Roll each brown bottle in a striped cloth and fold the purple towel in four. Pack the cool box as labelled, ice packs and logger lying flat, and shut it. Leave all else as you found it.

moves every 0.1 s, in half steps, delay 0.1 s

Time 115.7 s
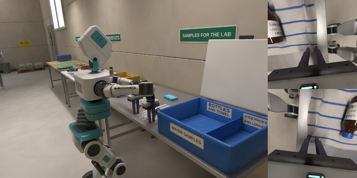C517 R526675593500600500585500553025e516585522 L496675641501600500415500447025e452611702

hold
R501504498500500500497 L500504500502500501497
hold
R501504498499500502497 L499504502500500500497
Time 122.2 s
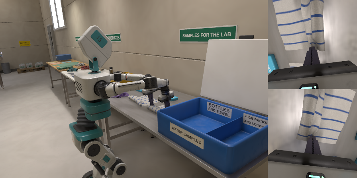C517 R562667614512599508584486553003e524583543 L533667662512599507416514447003e458601692

hold
hold
R500500500500500500531 L500500500500500500532
hold
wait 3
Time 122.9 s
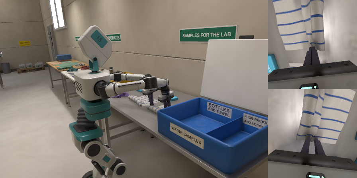C517 R562667614512599508584486552030e524583543 L533667662512599507416514447006e458601692

hold
hold
hold
R500498500 L500498500
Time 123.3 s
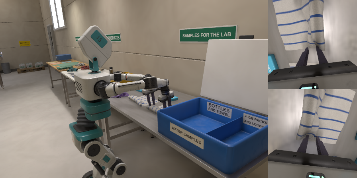C517 R562667614512599508584486553034e524583543 L533667662512599507416514447035e458601692

R500488500499500502500 L498488503
R498476499498500503500 L497476505499500502500
R498462499498500503500 L493464507498500503500
R498454499498500503500 L491454511497500505500
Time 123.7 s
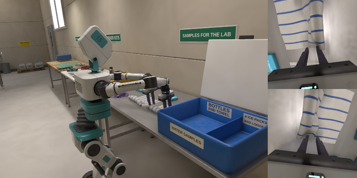C517 R562665614511599507584487553034e524582543 L533664663511599507416513447035e458600692

R497450501497500505500 L491450511497500505500
R499454502497500505500 L492454509497500505500
R499474502 L494474506
hold
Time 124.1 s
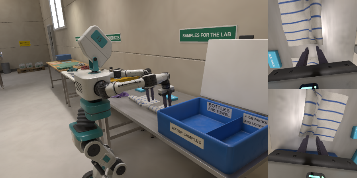C517 R562655614508600505584491553034e523578544 L531654665508600504416509447035e458595694

R500500500 L500500500
hold
R497500501500500500540 L498498503500500500540
R494496506499500502540e499488509 L490496515499500502540
R489492514498500503540e502488520 L479492530498500503540
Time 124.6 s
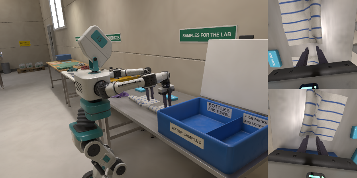C517 R562654614507600505584491553034e523578544 L531653665507600504416509447035e458594694

R482486522495502504540 L466488547497502505540
R474486526496502507537 L459484559497502505530
R472486530496502507500 L455484564497502505500
R470490529496502507500 L454486563496502507500
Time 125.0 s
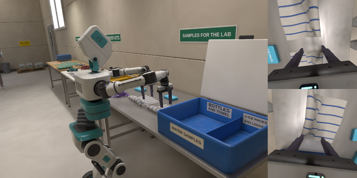C517 R558651618504600502585496552085e524575549 L524651675505600502415505448085e453594703

R470492529 L454490563
R470496529499502502500 L455494564500500504500
R469498530 L453498565500502504500
R469502530499500502500 L453502565e454512547
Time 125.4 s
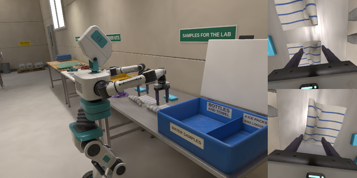C517 R551649625501600500586499551085e524574555 L514648689501600501414502448085e444593715

R468502529 L454504566
R468502529 L454504566
R469502530500502500500e498490522 L454504563
R470502529e498490522 L455506561499502502500
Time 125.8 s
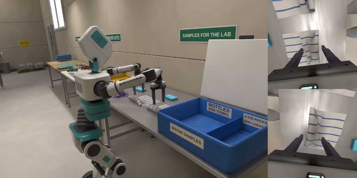C517 R545649631500600500586500551085e524574560 L504649703501600500414501449085e433595725

R474502524e498494518 L463506552
R479502518 L472504537
R489502510 L484502523
R494500506 L492500514
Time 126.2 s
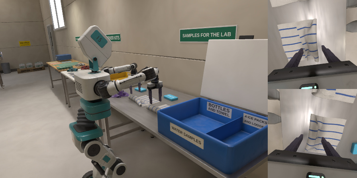C517 R539650637500600499586500550085e524572564 L496650715500600499413500450085e424596731

hold
hold
hold
hold
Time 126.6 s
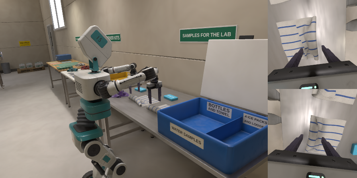C517 R538650637500600500586500550085e523572565 L495650716500600500413500450085e423596732

hold
R498500499 L498500499
R495500497 L493500496 B503500500
R492500495 L490500494 B506500500
R488502493 L488502493 B508500500
R483500489 L483502489 B510500500
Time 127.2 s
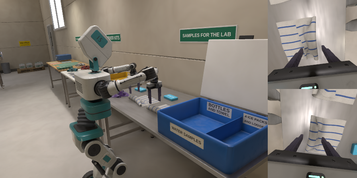C517 R538650637500600500586500550085e525572564 L495650716500600500413500450085e423596733

R480498487 L478500486 B512500500
R478500486 L478500486 B514500500
R476502485 L476500485 B515500500
R476500482 L475500484 B515500500
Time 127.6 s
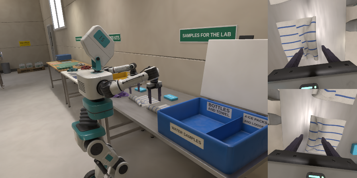C517 R538650637500600500586500550085e529571564 L495650716500600500413500450085e424597737

R475500484 L476500485 B514500500
R476500485 L476500485 B514500500
R480500487 L478500486 B513500500
R481500488 L481500488 B512500500
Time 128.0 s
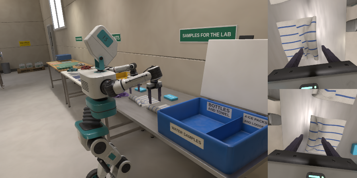C517 R538650637500600500586500550085e534571563 L495650716500600500413500450085e426597742

R483500489 L485500490 B509500500
R488498493 L488500493 B507500500
R492498495 L492500495 B505500500
hold
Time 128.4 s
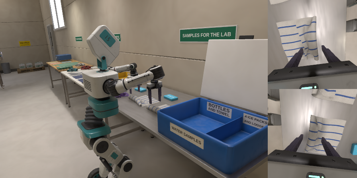C517 R538650637500600500586500550085e537571563 L495650716500600500413500450085e427598745

L498500499
hold
hold
hold
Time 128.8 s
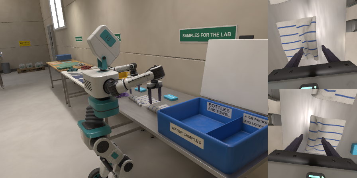C517 R538650637500600500587500550085e538570563 L495650716500600500413500450085e427598746

R500512500 L500512500
R502526501 L500526500
R502542501 L500542500
R502552501 L498554499
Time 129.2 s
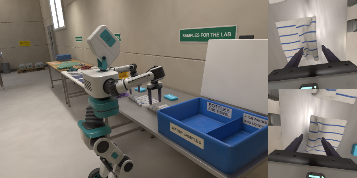C517 R538653637500600500586500550085e538572564 L495653716500600500413500450085e427599746

R502558501 L500558500
R503556502 L500556500
R502546501 L500546500
R502534501 L500534500
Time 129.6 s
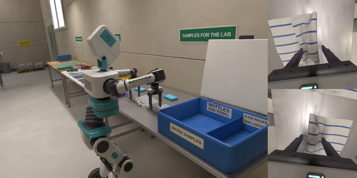C517 R539665638500600499586500550085e540577566 L495665716500600500413500450085e426604746

R502522501 L497522501
R500512500 L499512502
R500504500 L500504500
hold
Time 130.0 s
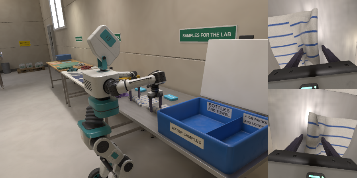C517 R539670638500600499586500550085e540580567 L495670716500600500413500450085e425606746

hold
R500500500
R500500500500500500494 L500500500500500500494
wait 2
L500500500500500500494
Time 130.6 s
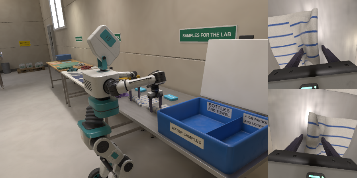C517 R539670638500600500586500550085e540580567 L495670716500600500413500450079e425606746

R500500500500500500494
L500500500500500500494
R500500500500500500494
L500500500500500500494
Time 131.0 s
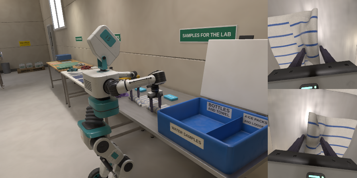C517 R539670638500600500586500550073e540580567 L495670716500600500413500450067e425606746

R500500500500500500494
L500500500500500500494
R500500500500500500494
L500500500500500500494
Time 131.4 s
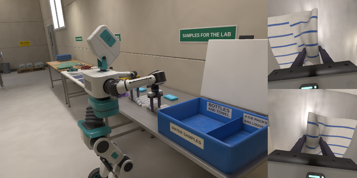C517 R539670638500600500586500550061e540580567 L495670716500600500413500450057e425606746

R500500500500500500494
L500500500500500500494
hold
hold
R500496500497500505500 L498492499497500508500
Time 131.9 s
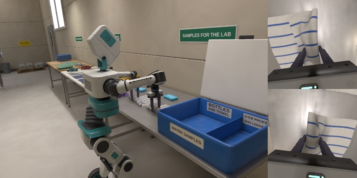C517 R539670638500600500586500550058e540580567 L495670716500600500413500450057e425606746

R498490499492500514500 L497480498493500515500
R498486499488500523500 L495470497487500520500
R498480499485500528500 L495464497484500525504
R500482500482500529500e499506547 L495468497482500529500e548476483
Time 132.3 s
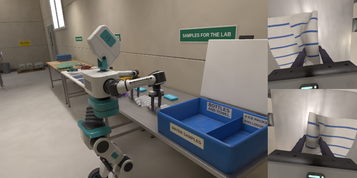C517 R539669638490599494586512550057e541581569 L494667716490599494414489450056e430605744

R501484503482500529500 L498476496483500532500e551470478
R503488502482500529500 L500484500484500530500e554472474
R503492502482500529500 L502488501484500530500e555480468
R505494503482500529500 L501490503482500529500e561488463
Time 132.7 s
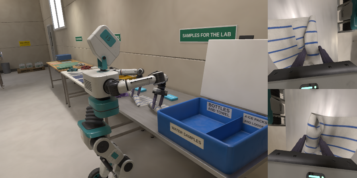C517 R539666638468593481580537547057e540585581 L493662715468593481420463454056e441600739

R505492503482500529500 L502490501482500529500e564490455
R503494502485500524500 L500492500487500525500e554486456
R503496502489500517500 L502492501491500518500e546480460
R502496501494500510500 L502492501494500510500e532478471
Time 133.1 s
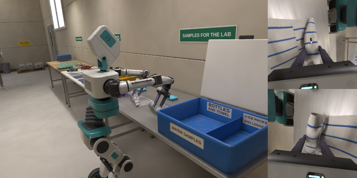C517 R540665639449580471569559541058e537593595 L494660716449580470430441460057e453597730

R500498500494500506500 L501494503497500505500e518488483
Le509492494
hold
hold
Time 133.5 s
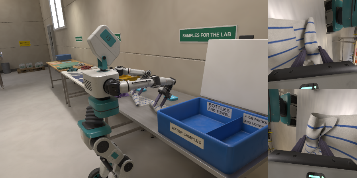C517 R540664639444576468566564538057e535595601 L494659716445577468433436462057e458594726

hold
L500498500499500502500
hold
hold
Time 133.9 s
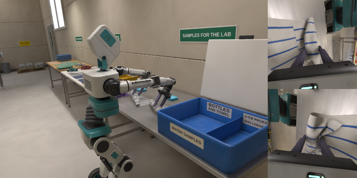C517 R540664639444577468566564538057e535595601 L494659716444577468434436462057e458594725

hold
hold
hold
hold
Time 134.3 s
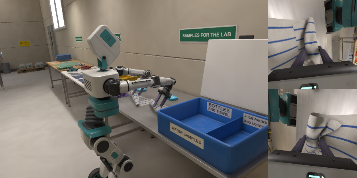C517 R540664639444577468566564538057e535595601 L494659716444577468434436462057e458594725

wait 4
R503500502501500498500 L505502503501500498500
R508502503502500497500 L512506507503500495500
R510504506504500493500 L519510512504500493500
R514506508506500490500 L522512514505500492500
R515506510506500490500 L524516515506500490500
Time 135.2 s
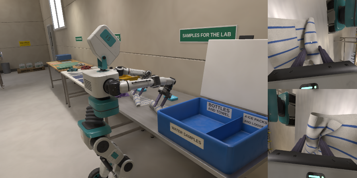C517 R542665640447579469568562539057e535595601 L496661717447579469432439461057e459595724

R515508510506500490500 L522518514507500488500
R512512507507500488500 L518524513507500488500
R510512506507500488500 L516524512507498488500
R508512505508500491500 L512522507506498490500
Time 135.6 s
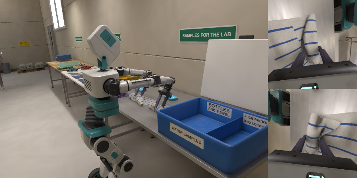C517 R545667641454584473573554542057e536593598 L501665720454584473427446458056e460595724

R507510504507500493500 L508518505505500492500
R503506502 L505512503
R503504502502500497500 L505508503502500497500
hold
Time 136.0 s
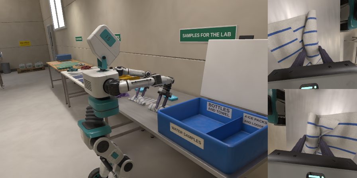C517 R546669642459588476576548544057e538592595 L503668721459588476424452456056e458595726

hold
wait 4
R500504500500500500513 L500508500500500500514
hold
hold
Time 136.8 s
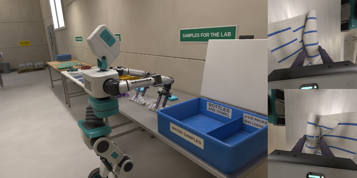C517 R546669642459588476577547544057e538592595 L503668721459588477424453456056e458595726

hold
hold
hold
R502496501 L502496501
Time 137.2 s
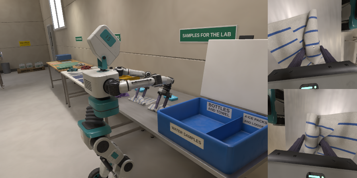C517 R546669642459588476576547544070e538592595 L503669722459588477424453456070e458595726

R503490502501500498500 L503490502501500498500
R507482504502500497500 L507482504502500497500
R508474505503500495500 L510474506503500495500
R510472506504500493500 L510470506504500493500
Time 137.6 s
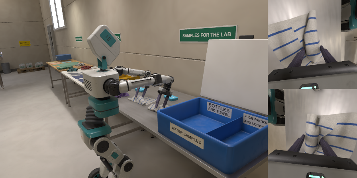C517 R547667643461589478577545545070e538590594 L504667722461589478423455455070e458594726

R511470505505500492500 L510470504505500492500
R506472501507500488500 L506472501506500487500
R503476499511500483500 L503474499509500482500
R498478496511500479500 L497478498514500478500e448458538
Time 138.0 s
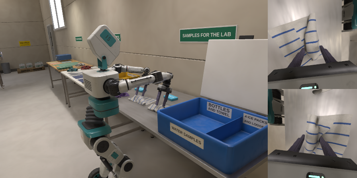C517 R549660644468593482581536547070e539585590 L506660723468593482419463453070e454589729

R496478495513500475500 L494480494515500476500e443456535
R495480492516500475500 L494480491513500475500e442466532
R495480492516500475500 L494480491513500475500
R494482494514500478500 L494480491512500477500
